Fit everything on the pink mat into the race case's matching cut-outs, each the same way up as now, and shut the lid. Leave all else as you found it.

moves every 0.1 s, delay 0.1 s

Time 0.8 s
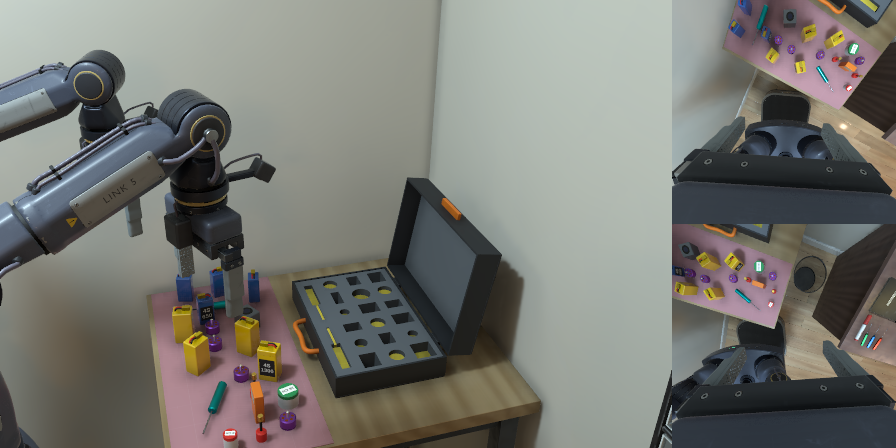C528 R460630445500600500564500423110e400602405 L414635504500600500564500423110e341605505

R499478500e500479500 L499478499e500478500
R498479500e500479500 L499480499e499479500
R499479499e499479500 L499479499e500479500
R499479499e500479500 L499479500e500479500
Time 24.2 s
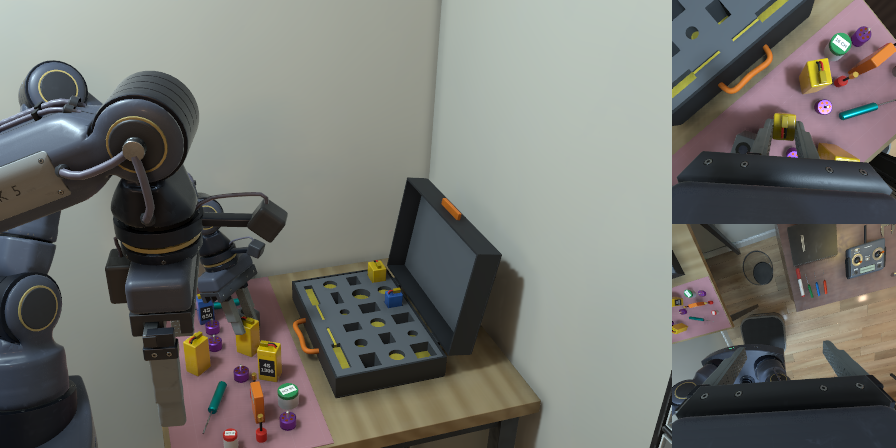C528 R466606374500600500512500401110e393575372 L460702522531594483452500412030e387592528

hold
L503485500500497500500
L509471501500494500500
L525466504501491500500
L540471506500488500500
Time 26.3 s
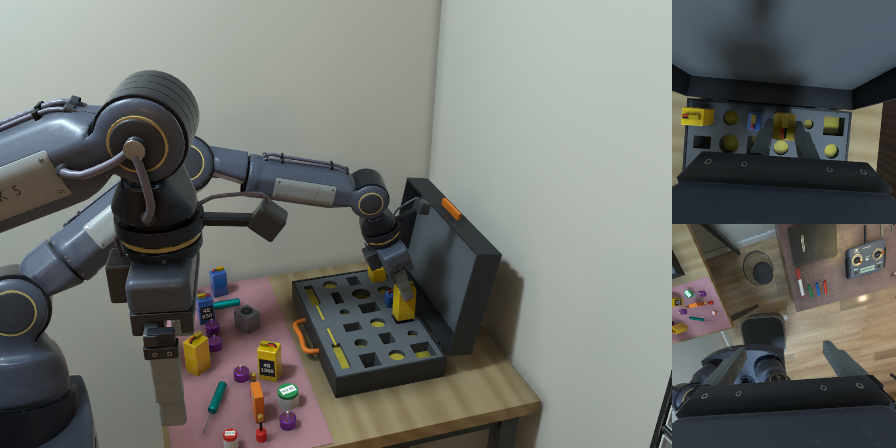C528 R466606374500600500512500401110e393575372 L534691535533594510529500404030e439618519

L499500499
L498502499
L498504499
L499506500501500500500
L499510500
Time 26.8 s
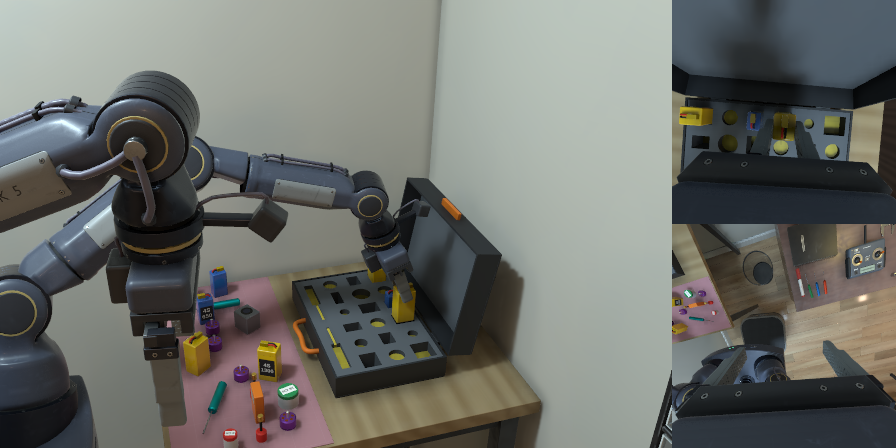C528 R466606374500600500512500401110e393575372 L534692535533594510529500404030e439618519

L499513499
L499514500
L499514499
L499510499
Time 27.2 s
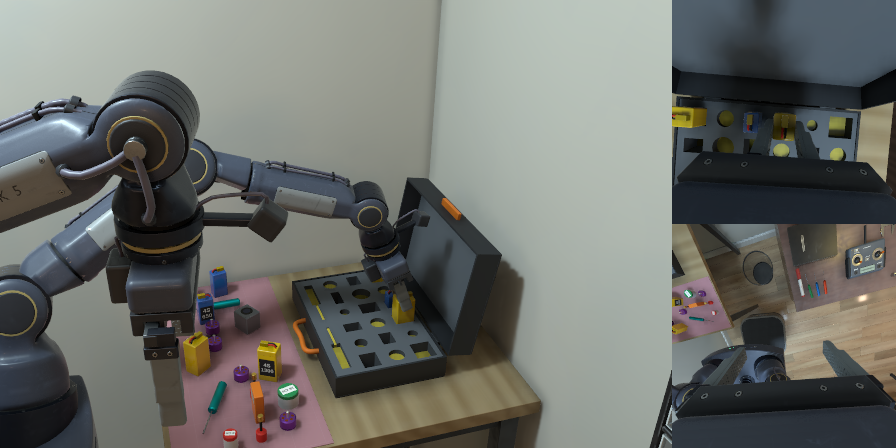C528 R466606374500600500512500401110e393575372 L534698535533594510529501404030e440620519

L499506499500500500511
L499503500
hold
hold
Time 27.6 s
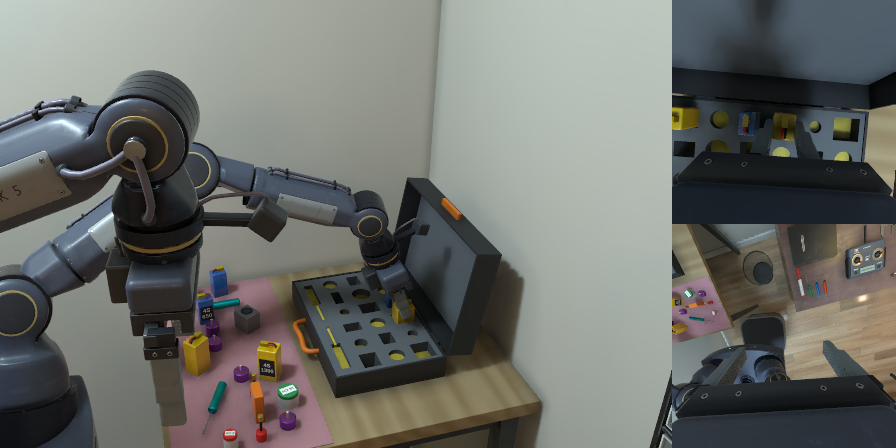C528 R466606374500600500512500401110e393575372 L534701535532594510529501404030e441622519

hold
hold
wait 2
L496486497
L492475493
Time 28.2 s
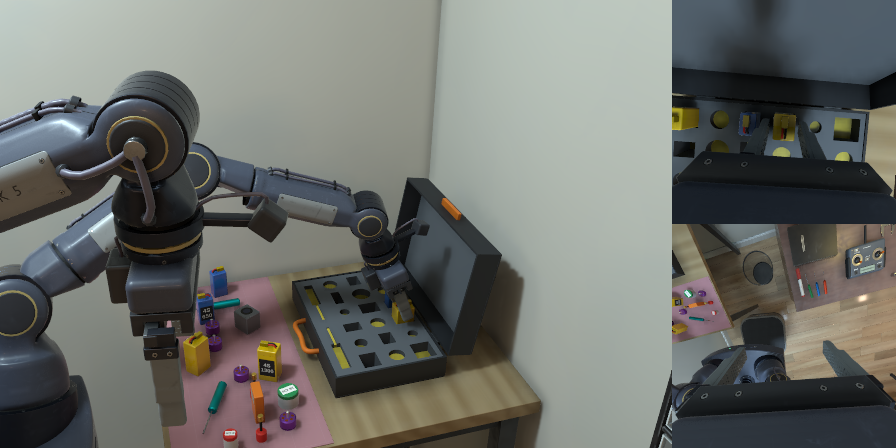C528 R466606374500600500512500401110e393575372 L534701535532594510529501404041e441622519

L479477480499501501500
L465489468499502503509
L458496463499503504500
L457498461499503504500
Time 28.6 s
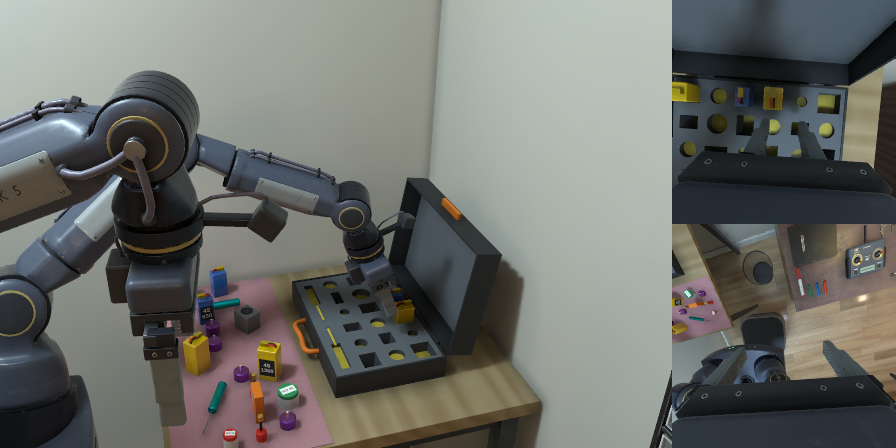C528 R466606374500600500512500401110e393575372 L521694523530595508526500403043e431607517

L456499461499503505500e478476495
L457499461499503505500
L457500462498503505500
L457501461498503505500
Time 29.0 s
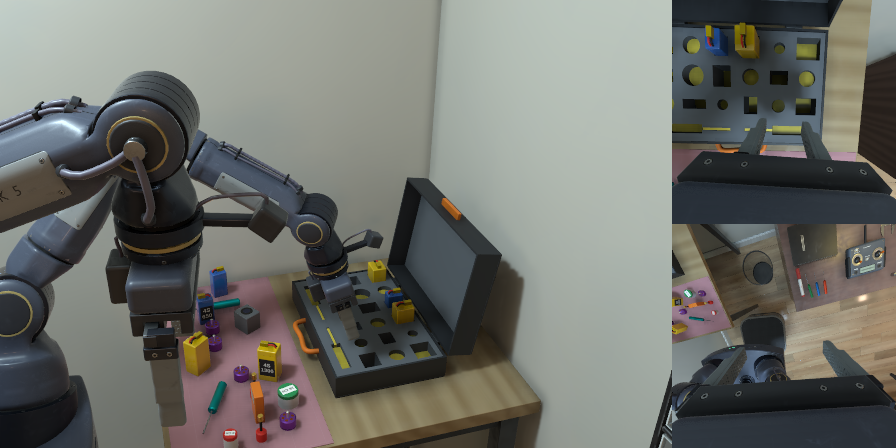C528 R466606374500600500512500401110e393575372 L505694509525597506522501403050e424599515

L457502461499503505500
L458503461499503504500
L461510465499503503500
L467517471499502503500
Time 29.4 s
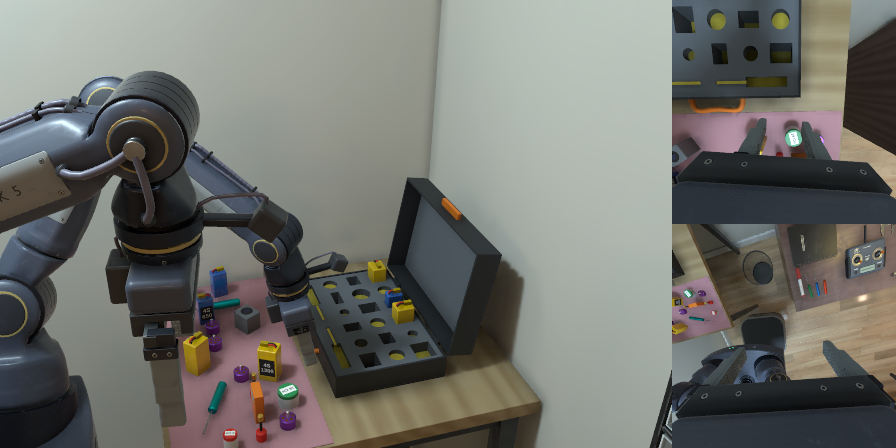C528 R466606374500600500512500401110e393575372 L486696491519598504518500402050e416591509

L480522482
L493521493
L499512500
hold
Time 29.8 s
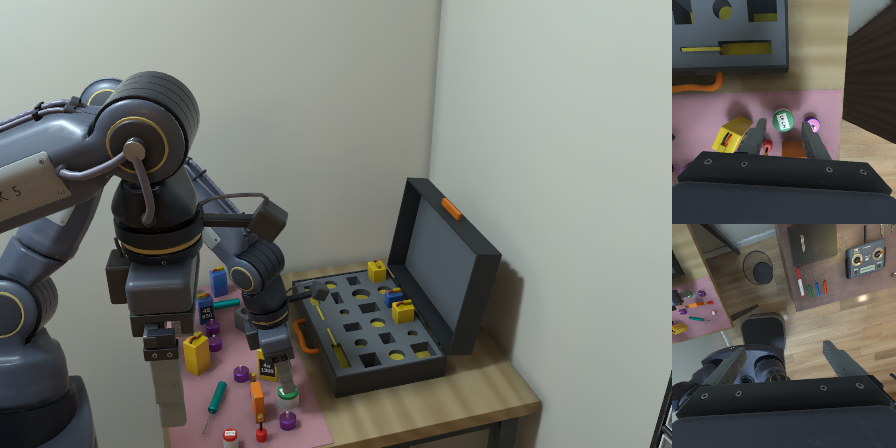C528 R466606374500600500512500401110e393575372 L481704487517598503517500401050e418591508

L499499500
hold
L499502500
L499512500
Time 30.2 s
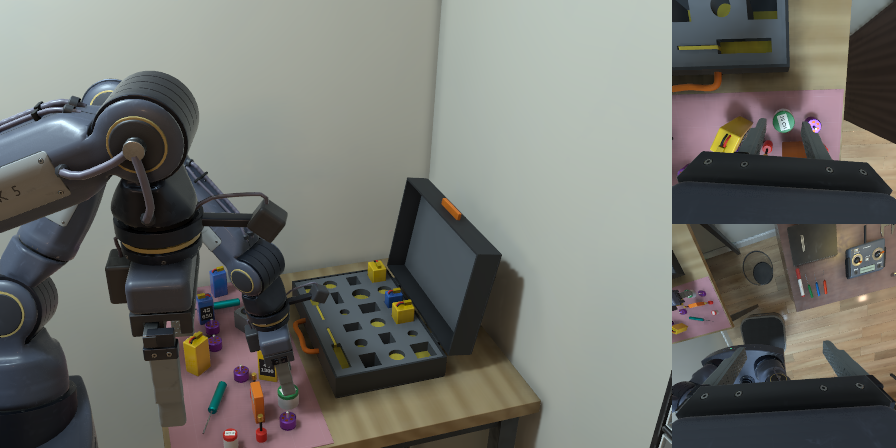C528 R466606374500600500512500401110e393575372 L481704487517598503517500401050e419592508

L499522500500500501477
L500518500
L500508500
L499501500
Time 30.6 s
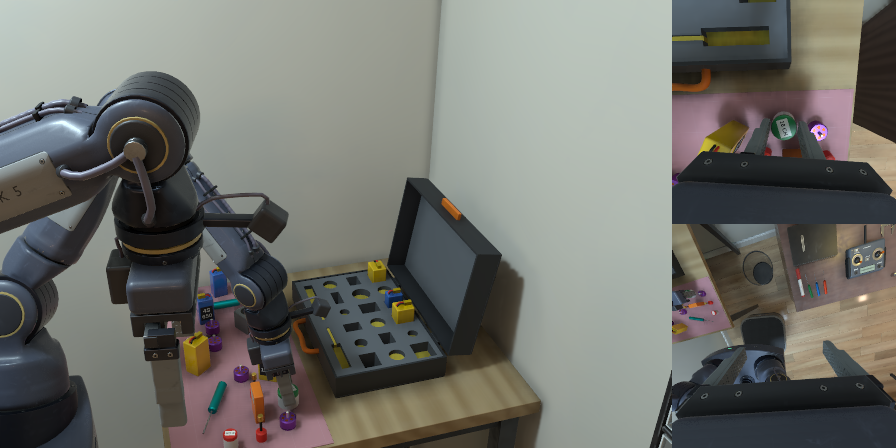C528 R467606374500600500512500401110e393575372 L481711487516599503517500401036e424595507

hold
hold
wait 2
L500486503
L503472509
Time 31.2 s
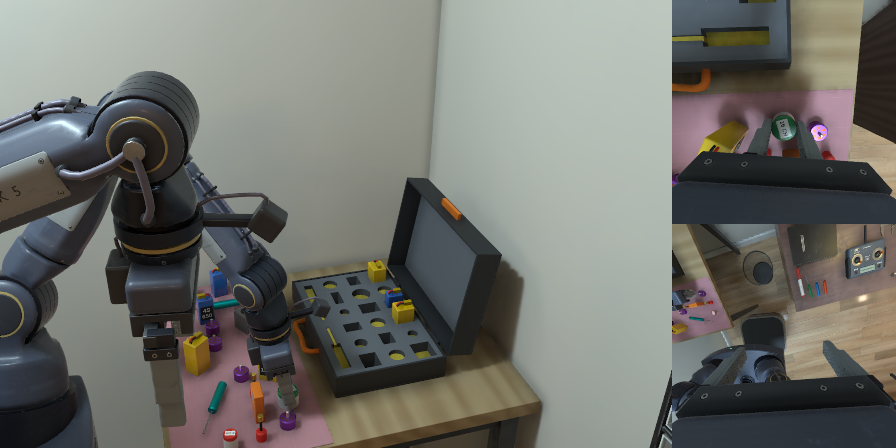C528 R466606374500600500512500401110e393575372 L481711487516599503517500401035e422594507

L511467523500499500500
L517472538500498500500
L522480548500497500500
L524489551500497500500
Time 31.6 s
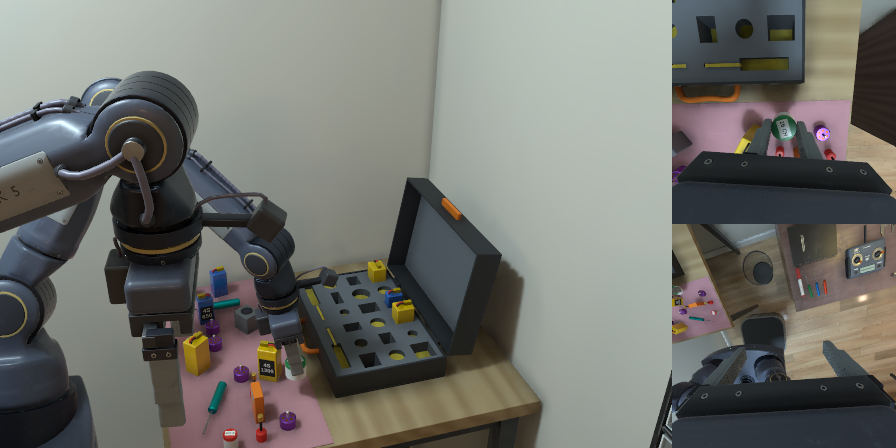C528 R466606374500600500512500401110e393575372 L486699496516599503518500402035e417592511

L524495550500497499500e507515519
L524498552501497499500
L524499552501497499500
L524499552500497499500
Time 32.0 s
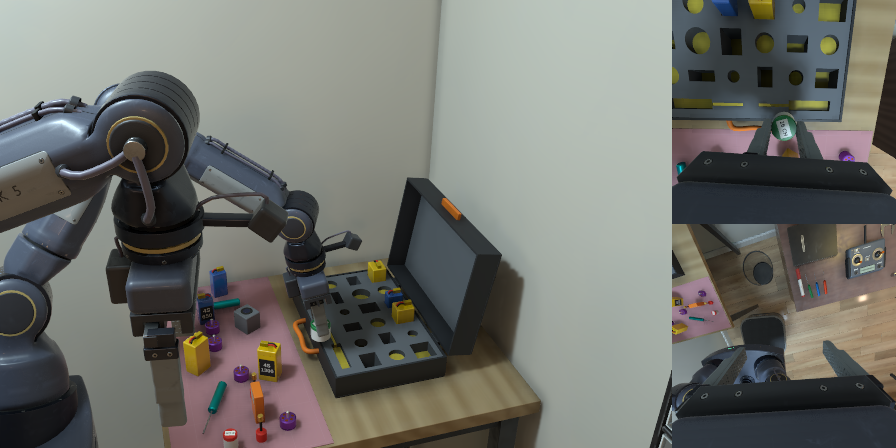C528 R466606374500600500512500401110e393575372 L496696518516599504523500403035e419598519

L524499551500497500500
L524500551501497500500
L524501551501498499500
L522503546501498499500
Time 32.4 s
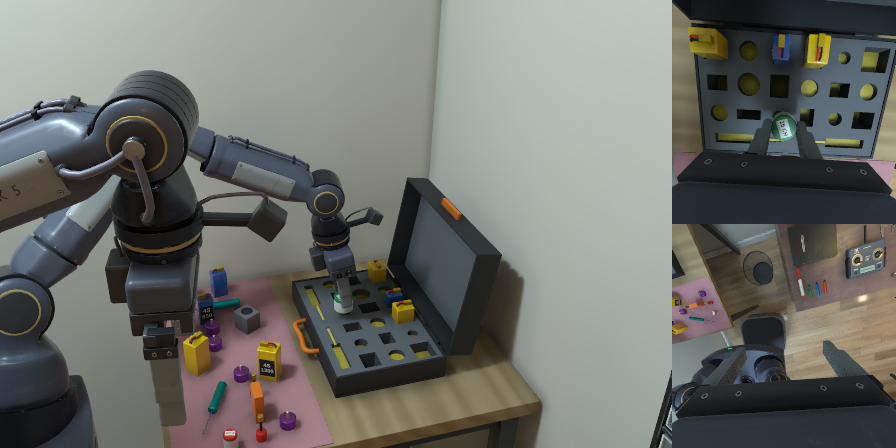C528 R466606374500600500512500401110e393575372 L507696540516599504527500404035e426608525

L516505535
L510507521
L504504509
hold
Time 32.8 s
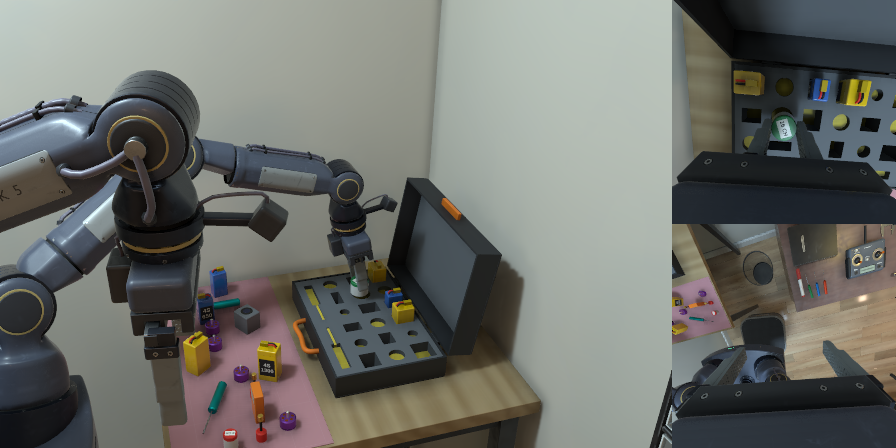C528 R466606375500600500512500401110e393575372 L514699556517599505528500404035e433620529

hold
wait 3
L500499499
hold
hold
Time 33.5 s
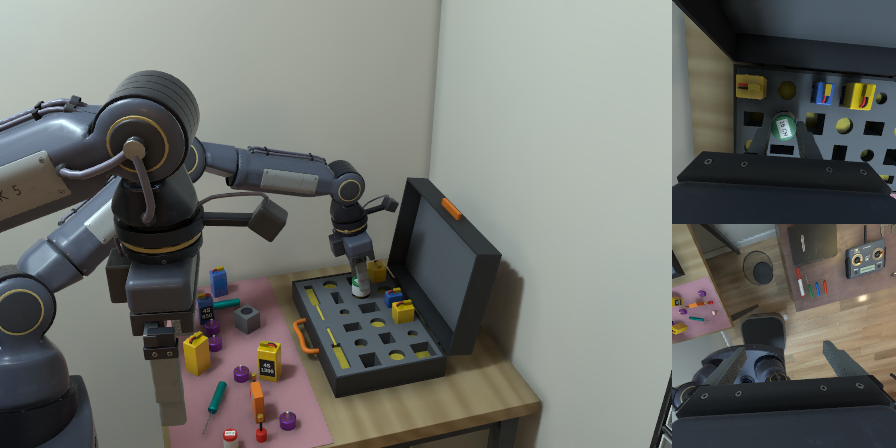C528 R466606375500600500512500401110e393575372 L514699556517598505528500404035e433620529

L499498499
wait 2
L499500499499500500500
L499502498
L499504499
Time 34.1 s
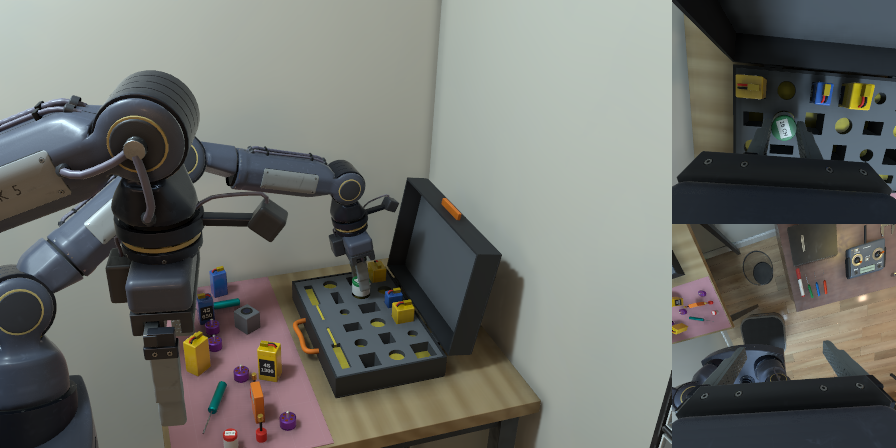C528 R466606374500600500512500401110e393575372 L514699556517598505528500404035e433621529

L499505499
L499507500
L499509499500500500511
L499506499
